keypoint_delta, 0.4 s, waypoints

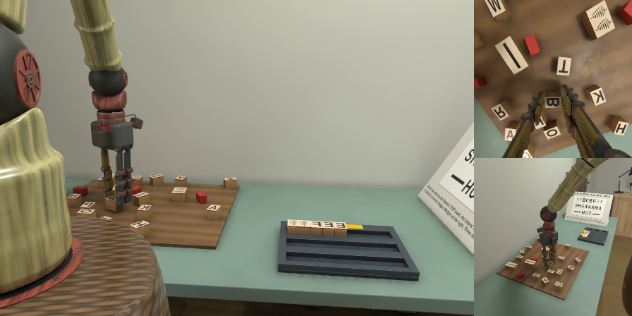R -294 338 974, 0 100 -1, 87 0 -49, 33. Base. Camera 386, 0 25 97, 100 0 0

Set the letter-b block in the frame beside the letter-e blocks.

R523461493509500497491500501 B500500500
